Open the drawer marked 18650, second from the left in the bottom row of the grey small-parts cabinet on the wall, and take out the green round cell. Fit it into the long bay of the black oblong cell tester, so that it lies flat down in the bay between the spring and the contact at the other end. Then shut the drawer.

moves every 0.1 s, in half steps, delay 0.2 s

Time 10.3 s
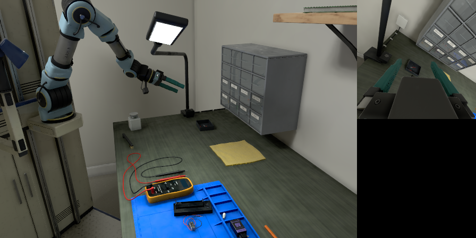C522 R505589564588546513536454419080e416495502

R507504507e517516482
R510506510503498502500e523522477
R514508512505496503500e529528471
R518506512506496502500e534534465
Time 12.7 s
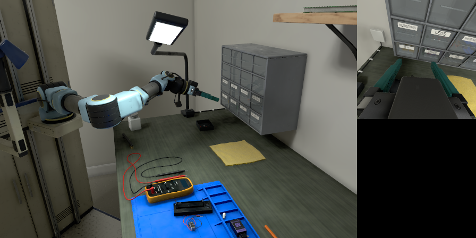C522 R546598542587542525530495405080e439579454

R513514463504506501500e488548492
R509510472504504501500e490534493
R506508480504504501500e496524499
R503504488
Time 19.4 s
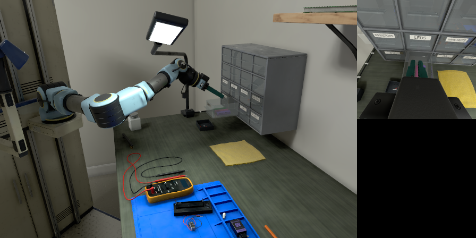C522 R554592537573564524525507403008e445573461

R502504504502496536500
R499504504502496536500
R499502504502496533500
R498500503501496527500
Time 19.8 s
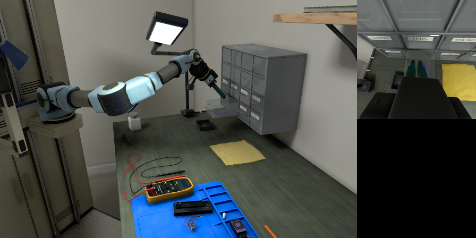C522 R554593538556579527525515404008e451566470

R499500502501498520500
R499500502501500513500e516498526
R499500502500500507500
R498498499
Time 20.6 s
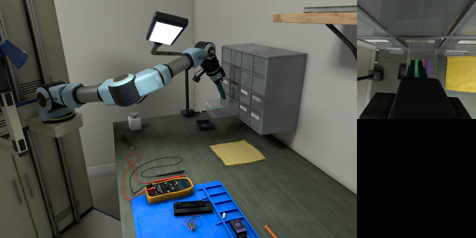C522 R554594539538588529523521405008e455564479

R490534508
R488542511e496530485
R489542509
R493532507500498500500
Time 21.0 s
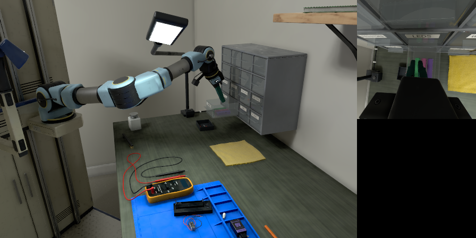C522 R553600540538588529523521405008e455568476

R496518502
R497512501
R497510501
hold
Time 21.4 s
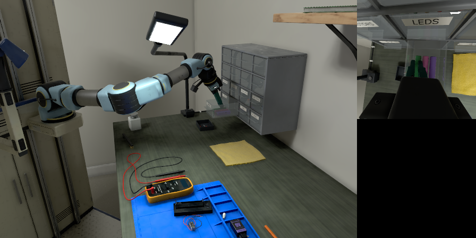C522 R552606541538588529524521405008e455571475

hold
R499504497497500501500
R501502496494500498505
R501502496491500499500
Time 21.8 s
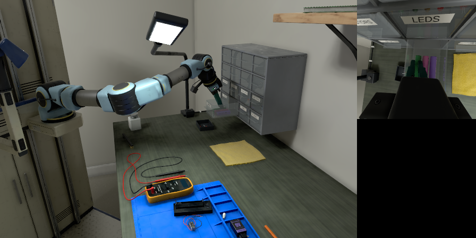C522 R552606541538588529524520405007e454571475

R501504496491500499508
R499506497491500499500
R499506497494500498505
R499506497494500498500
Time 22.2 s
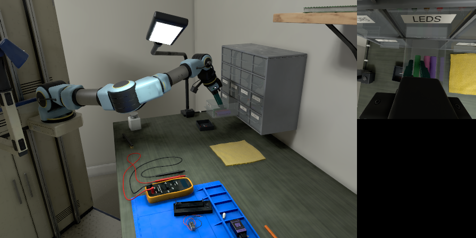C522 R552607540539589523524514404017e455569476

R499506497
R497504501
R497504501498500499500e503506502
Re502508501
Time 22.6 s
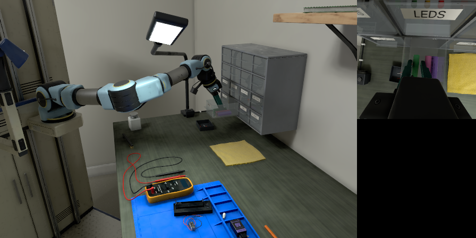C522 R552608539540589521524511404022e455569476

hold
hold
R500498500500500500478
hold
hold
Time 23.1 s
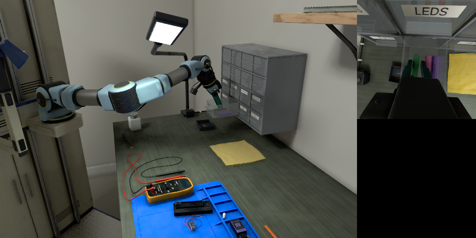C522 R552609539540589520525510404022e455570476

hold
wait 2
R497486501
R497468501
R498444496
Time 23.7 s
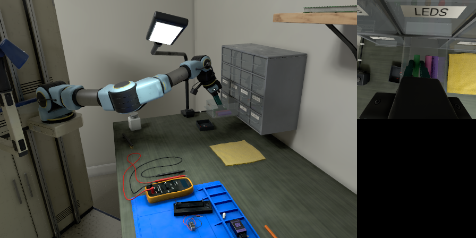C522 R552609539540589520525510404017e455569476

R500430490498500499500e500462510
R500432478496500499500e495470504
R500448464
R503478432497500501500
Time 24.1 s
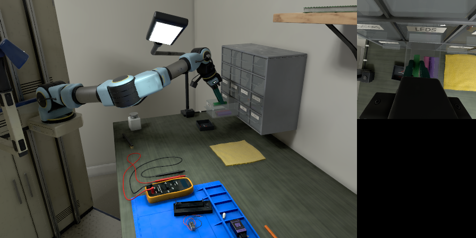C522 R552596537540590519525509404017e454562477

R505508404496498502500
R505522390496498502500e478520458
R504522391494498501500e478522461
R505524390494498501500e478514465
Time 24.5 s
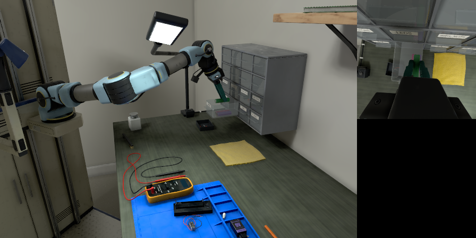C522 R553594522539590517526507404017e451562471

R505524390494498501500e481512470
R504522391496498502500e487514477
R504520391494498501500e487512479
R505522390494498501500e487510484
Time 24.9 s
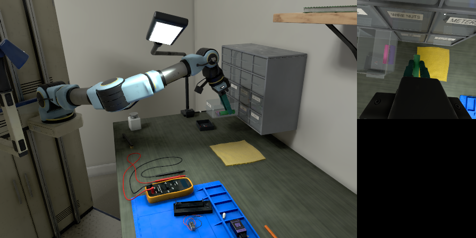C522 R554600498538591515527504404016e447566464

R504522394494498501500e492510490
R504520406e502508497
R504516420497498501500
R503510442497498501500
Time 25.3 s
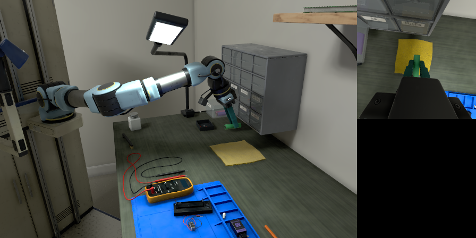C522 R556605475536592513529502404016e445568462

R501504462496500499500
R500502483
hold
R498498499
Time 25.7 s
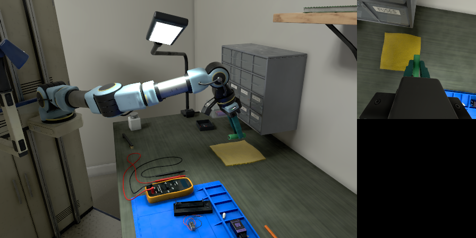C522 R556608464536593511530500404016e446568463

hold
hold
hold
R498496506500496500500
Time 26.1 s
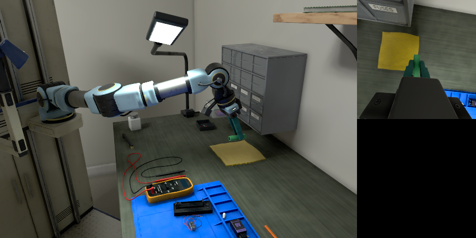C522 R556608463536593511529500404016e446568463

R496494509500492500500e500490500
R495494511500490500500e494482498
R492494512501486498500e490476493
R488498514501484498500e485474490
R483500510501484498500e479468485
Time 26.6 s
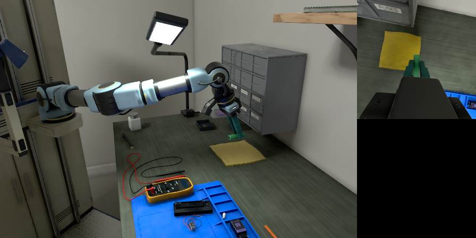C522 R556607465535593513535500406016e445565462

R481506506502484497500e478464483
R474510499502486497500e471460478
R466516489502488497500e467454477
R463520477e465450481
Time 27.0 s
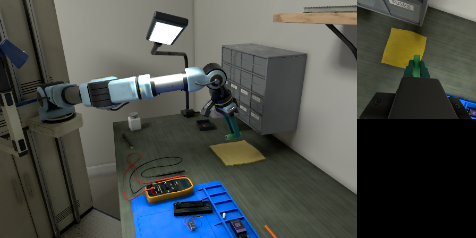C522 R552609467535592518546500411016e440557458

R457522464501498498500e461446483
R452522450502502497500e458444483
R446520434502506497500e456440490
R445520421502512497500e459444496
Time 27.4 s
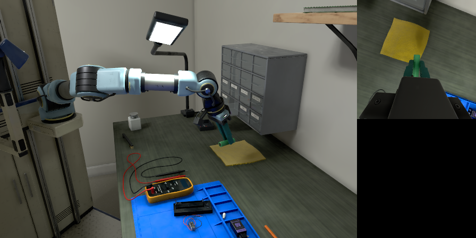C522 R544614461536591520550500413016e431546454

R441514409501518498500e462448499
R435510400501522498500e464452500
R432504393501524498500e466456501
R433498392501526498500e470464501
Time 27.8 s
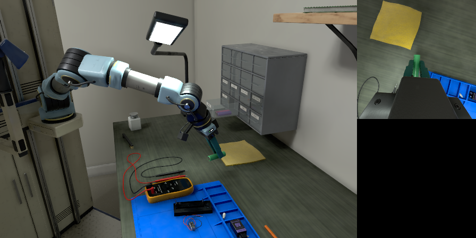C522 R530618440541590517538500408016e422534453

R434492395501528498500e472468502
R437490404499526497500e476472503
R442490415498522499500e479478503
R449488429500520500500e484484502
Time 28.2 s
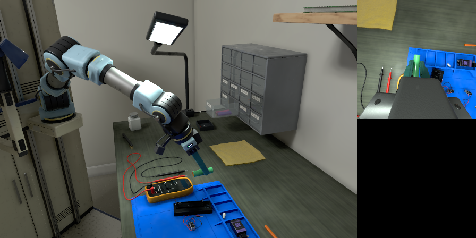C522 R516617418545589509519500402016e416527454

R461490444500516500500e489490502
R475492466500510500500e494494501
R489494485e497496501
R495496497e499498502
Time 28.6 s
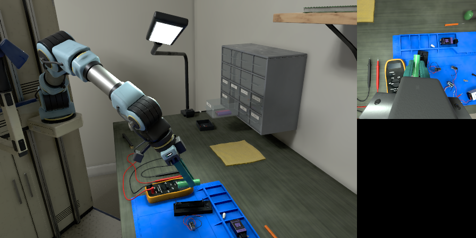C522 R508616405546589504508500400016e413525454

hold
R499500502
hold
hold
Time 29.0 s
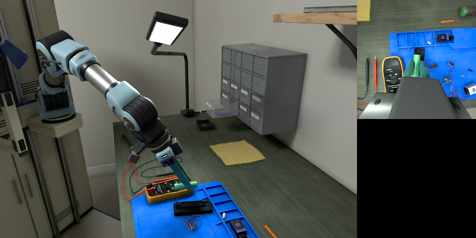C522 R507615405546589504508500400016e413525454

R510514500501500488500e492506490
R520532499501502477500e484516477
R522540496501502470500e480526469
R521534495502502472500e481528470
R512526496501502484500e491520482
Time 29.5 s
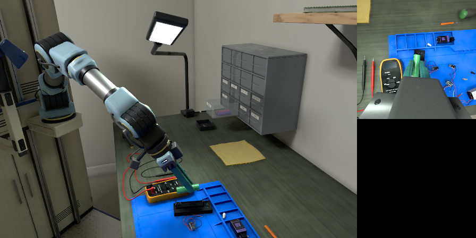C522 R511621404558581504507500400017e411528450

R503518499e499510494
R497516501e504506501
R497514501e504504501
R497508501e503502499
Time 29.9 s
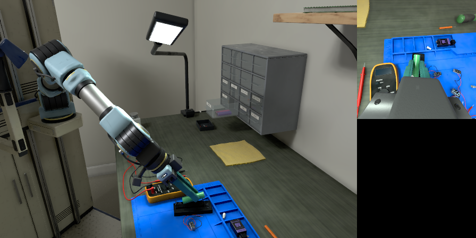C522 R513626404564577504506500400017e410531447

Re502500501
hold
R499502502500500500500
R497504501
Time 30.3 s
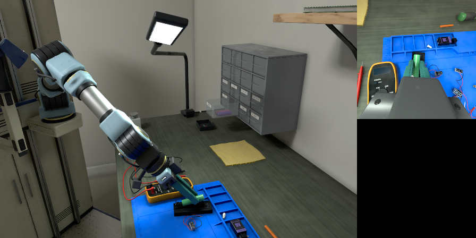C522 R512627404564577504506500400017e411531448

R492506502499500502500
R486510500499500504500e509496508
R483512500500500507500e517494514
R483514500501500513500e525494520
R490514500499500519500e545496530
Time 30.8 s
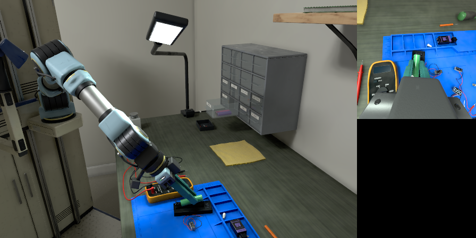C522 R510628404562578504506500400017e412530449

R499508502499500523500
R500506500499500523500
R502508501499500519500
R504504501499500512500
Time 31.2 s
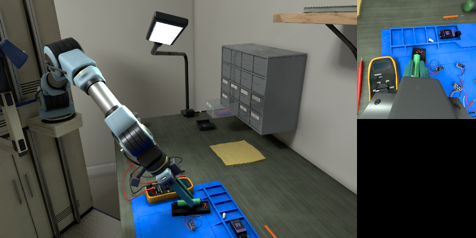C522 R509629404552586503506500400017e421530456

R507502500
hold
hold
R502500501500500500510
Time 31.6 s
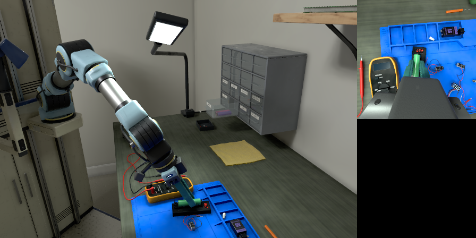C522 R510630404545589503506500400017e424531457

hold
hold
R497500501
R497496501
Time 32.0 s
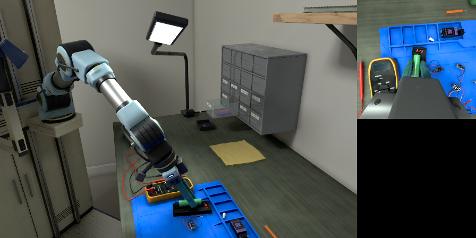C522 R511630404545589503506500400027e425532457

R498488499
R498480499
R497474501
R497474501500500500481
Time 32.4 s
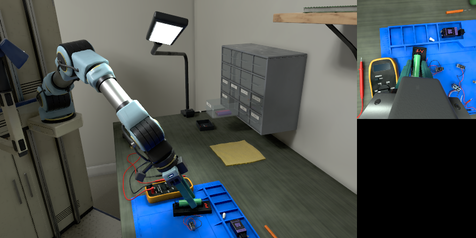C522 R510629404545589503506500400027e424530458

R496482499
R493490500
R493502500
R497510501
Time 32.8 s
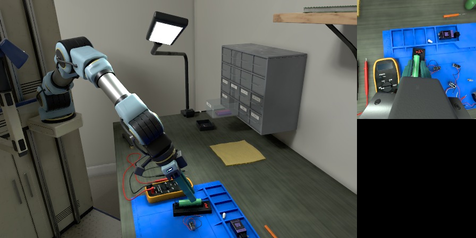C522 R509624404545589503506500400008e423528459

R500514500
R500510500
hold
hold
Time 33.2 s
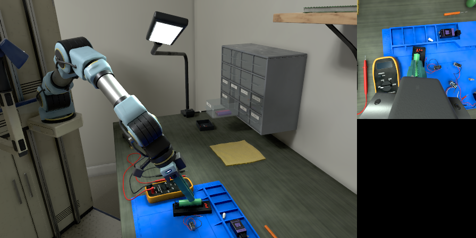C522 R509627403546589503506500400005e423529458

R499496502
R499484502
R502462501
R503444499
R500446500
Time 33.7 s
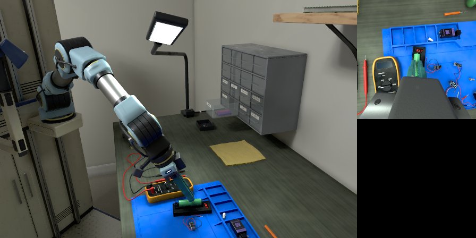C522 R509623404545589503506500400005e423528459

R497460501
R497476501
hold
hold
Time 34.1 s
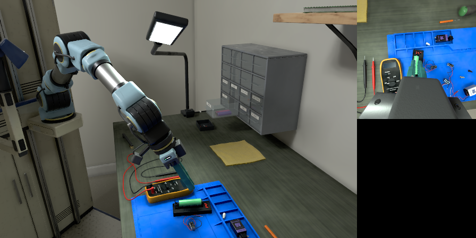C522 R509615404545589503506500400005e422524461

hold
R501498503
R506500516502496497500
R518502541506492492500e501494506
R528502570512486486500e500492507
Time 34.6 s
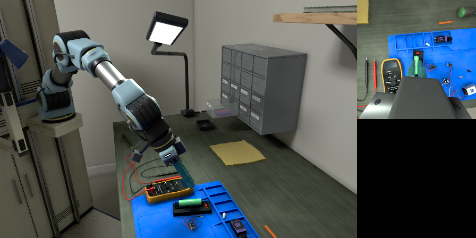C522 R510615406547588505508502400005e422524461

R539500599515480481500e497488508
R544494620517478475500e493486507
R550488643519476469500e492484509
R547480655520476467500e489482509
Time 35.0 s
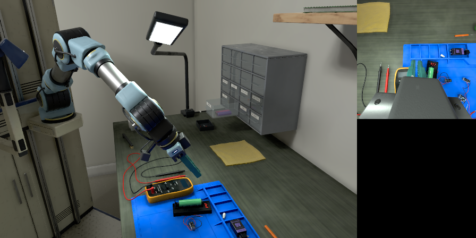C522 R519615429558579522523510403005e421521463

R541470663519476465500e489480509
R533466668518480466500e489480512
R524464664516482470500e489480512
R512464656512486472500e489480512
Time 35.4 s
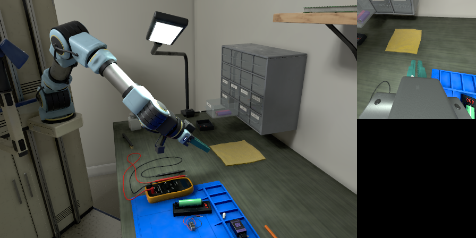C522 R527610459569561539539514409005e419517465

R498468641510490475500e488480511
R490474629506492480500e488482511
R484478612505492486500e490484510
R481484591502492489500
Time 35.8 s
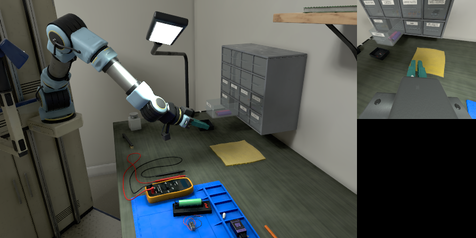C522 R527603493575544549550512414005e416512468

R482490570501494491500
R483494549
R490496529
hold
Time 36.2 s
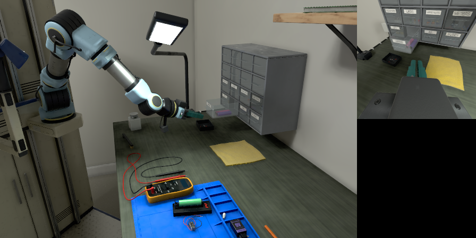C522 R524601506575540552553510416005e415510470

R499498502
hold
hold
hold
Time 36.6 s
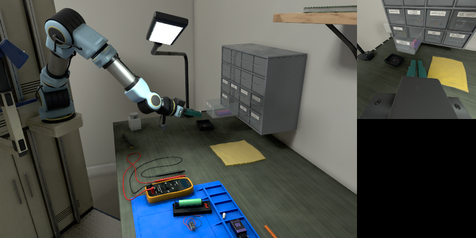C522 R524601507575540552553510416005e415510471

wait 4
R500500510
R503502524
R506502538
R508500549
R512500561e519502515
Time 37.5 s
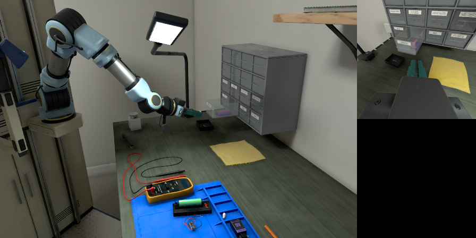C522 R525602512575540552553510416005e417510472

R513502569500498500500
R518504566
R525502558
R535500538
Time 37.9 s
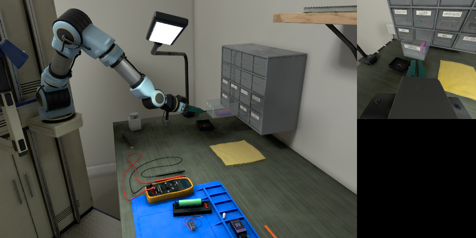C522 R527602524575540553554510416005e422510476

R545498523
R558498515e533528501
R567498519e537536499
R570500518e539538503
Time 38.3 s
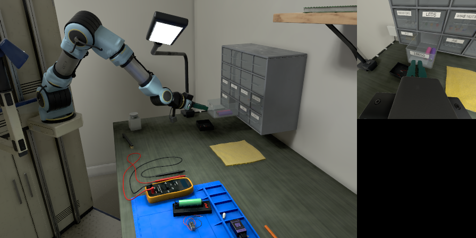C522 R536602531575540553554510416005e429514479

R571500517e539538507
R571498517e540540508
R566498516e538540509
R545498512e526528508
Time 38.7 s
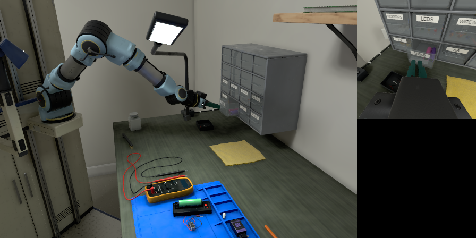C522 R551603535575540553554510416005e437523480

R523498506
R513496502
R511496502
R512496503
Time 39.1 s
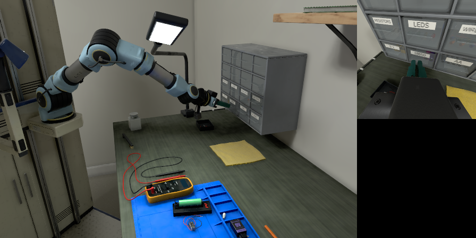C522 R560603538575540553554510416005e441527482

R514496505
hold
R512494503
hold
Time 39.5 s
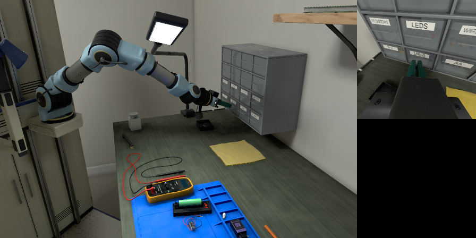C522 R561603538574541553554511416004e442527482

hold
R500494500
R485494497499500497540
R459492489499500497540
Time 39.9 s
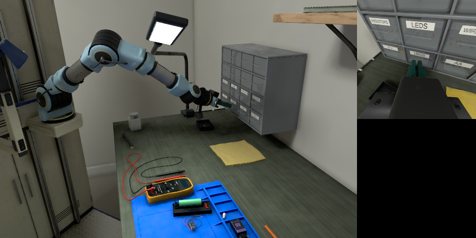C522 R561603538574541553554511416005e442527482

R436490483501500498540
R435490482500500500540
R445492489500500500540
R460494492500500500540
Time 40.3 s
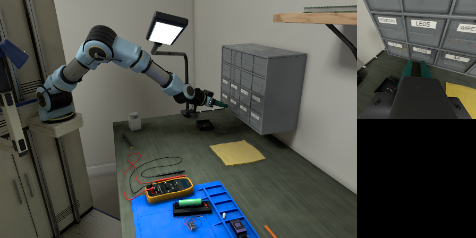C522 R551601535575540553554510416031e435520480

R473494494500500500535
R485496497
hold
hold
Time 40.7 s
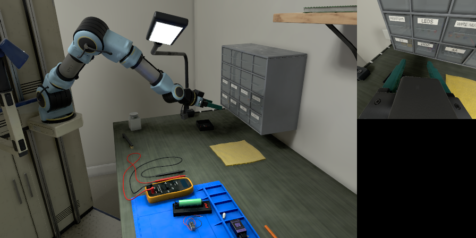C522 R544600533575540553553510416067e431516480

hold
hold
hold
hold
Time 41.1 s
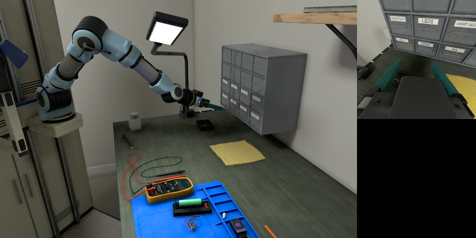C522 R544600533575540553553510416080e431516480

hold
hold
hold
hold
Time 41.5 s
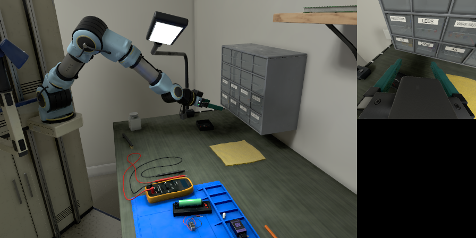C522 R544600533575540553554510416080e431516480

hold
